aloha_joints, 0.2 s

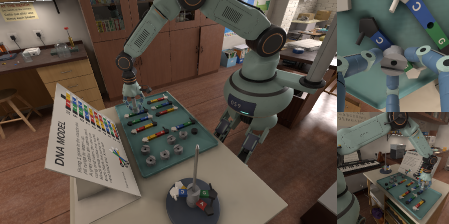R joints 36 47 81 9 44 -44, 448 -351 44, 1 0 -100, 100 4 1, 32, tips 0 -23 146, 22 13 147, -21 12 146. Torso joints 215. Base. Camera 754 290 520, -51 -62 -60, -75 66 -5
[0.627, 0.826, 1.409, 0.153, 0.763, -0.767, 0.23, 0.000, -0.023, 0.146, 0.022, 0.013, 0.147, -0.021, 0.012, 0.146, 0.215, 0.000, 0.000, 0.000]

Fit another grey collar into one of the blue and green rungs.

[0.626, 0.839, 1.404, 0.153, 0.755, -0.751, 0.12, 0.000, -0.019, 0.145, 0.017, 0.010, 0.145, -0.016, 0.010, 0.145, 0.215, 0.000, 0.000, 0.000]
